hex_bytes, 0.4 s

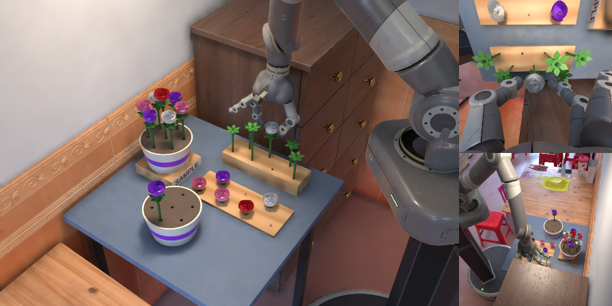R 118 881 1155, -4 100 3, -78 -4 62, 47, tips 0 -36 176, 30 120 161, 0 34 178, -30 120 161. Base. Camera 1827, 0 65 76, 100 0 0

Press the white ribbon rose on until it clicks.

80A811702800800800BD680082580180080C7F68007C57F480080C7F6800800800
